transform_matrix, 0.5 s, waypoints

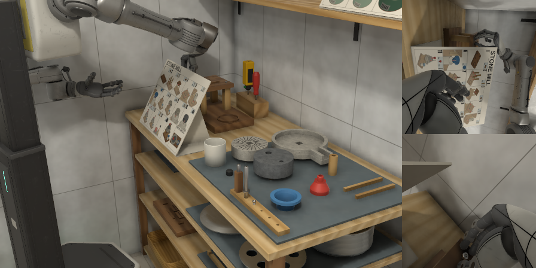R 692 33 967, 0 0 -100, -3 100 0, 17, tips 16 33 134, 26 66 135, 6 66 135, -11 44 68. L 295 63 1035, 20 -85 49, -84 11 53, 104, tips 9 10 133, 25 -112 135, 6 -113 135, -11 -113 131. Base. Camera -583 -1577 1520, 59 72 -37, 76 -65 -3
right matrix: -1.000 -0.030 -0.001 0.692 -0.030 1.000 0.001 0.033 0.001 0.001 -1.000 0.967; gripper: 0.017; thumb: 0.016 0.033 0.134; index: 0.026 0.066 0.135; middle: 0.006 0.066 0.135; ring: -0.011 0.044 0.068
left matrix: 0.500 -0.843 0.199 0.295 0.522 0.110 -0.846 0.063 0.691 0.527 0.495 1.035; gripper: 0.104; thumb: 0.009 0.010 0.133; index: 0.025 -0.112 0.135; middle: 0.006 -0.113 0.135; ring: -0.011 -0.113 0.131
base: 0.000 0.000 0.000

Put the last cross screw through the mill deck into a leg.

right matrix: -0.992 0.124 0.034 0.688 0.124 0.992 -0.010 -0.032 -0.035 -0.006 -0.999 1.001; gripper: 0.020; thumb: 0.015 0.032 0.134; index: 0.026 0.068 0.135; middle: 0.006 0.068 0.135; ring: -0.011 0.043 0.071
left matrix: 0.500 -0.843 0.199 0.295 0.522 0.110 -0.846 0.063 0.691 0.527 0.494 1.035
